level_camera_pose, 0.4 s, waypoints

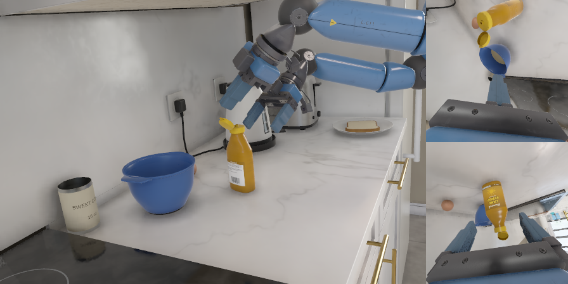R 98 256 1000, -63 59 -50, 60 -4 -80, 94. L 15 158 835, -65 72 24, 22 48 -85, 0. Camera 408, -3 28 96, 99 11 0
R525564500437559450560496420094 L504539459435572524522548415000

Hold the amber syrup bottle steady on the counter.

R527568503431542442564500423094 L495538475424559527515557419000
